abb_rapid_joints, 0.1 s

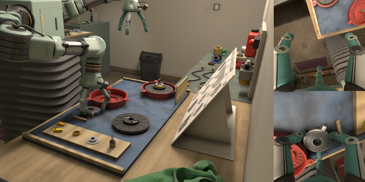R joints 83 55 -96 115 -138 112 2, 425 -315 32, -5 -18 -98, -92 -38 12, 73, tips 0 -48 146, 34 20 146, -41 23 147. L joints 113 26 -91 92 -111 122 -65, 491 108 289, 0 0 -100, 0 -100 0, 142, tips 0 82 147, 71 -41 147, -71 -41 147. Torso joints 368. Base. Camera 767 -1119 452, -18 91 -37, 98 20 3
T_ROB_R: MoveAbsJ [83.5,54.7,-95.9,115.1,-137.8,112.3,1.5], vmax, fine, tool0;
T_ROB_R: g_MoveTo 73.3;
T_ROB_R: Set_thumb [0.0,-48.1,146.3];
T_ROB_R: Set_index [33.7,19.9,145.8];
T_ROB_R: Set_middle [-40.6,23.2,146.6];
T_ROB_L: MoveAbsJ [113.1,26.1,-90.7,92.0,-111.0,122.0,-64.6], vmax, fine, tool0;
T_ROB_L: g_MoveTo 142.1;
T_ROB_L: Set_thumb [0.0,82.0,146.6];
T_ROB_L: Set_index [71.1,-41.0,146.5];
T_ROB_L: Set_middle [-71.1,-41.0,146.5];
Set_torso [367.9];
Set_base [0.0,0.0,0.0];

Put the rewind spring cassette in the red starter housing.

T_ROB_R: MoveAbsJ [84.4,55.0,-96.0,115.5,-137.4,113.2,1.0], vmax, fine, tool0;
T_ROB_R: g_MoveTo 58.5;
T_ROB_R: Set_thumb [0.0,-30.7,143.4];
T_ROB_R: Set_index [23.6,12.0,142.8];
T_ROB_R: Set_middle [-24.5,7.5,141.7];
T_ROB_L: MoveAbsJ [113.1,26.1,-90.6,92.0,-111.0,122.0,-64.6], vmax, fine, tool0;
Set_base [0.2,0.0,0.0];
